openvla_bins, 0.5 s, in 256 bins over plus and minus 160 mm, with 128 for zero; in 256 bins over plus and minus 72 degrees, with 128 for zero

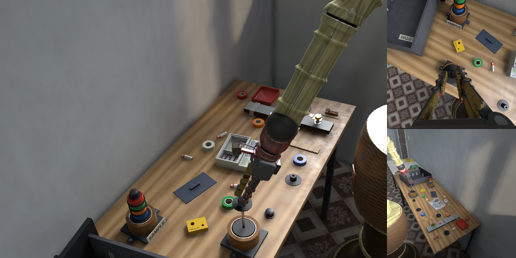R 147 197 1155, -27 74 62, 10 -62 78, 22. Base. Camera 1082, -11 -78 -61

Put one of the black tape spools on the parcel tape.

129 134 133 128 128 128 25 128 128 128
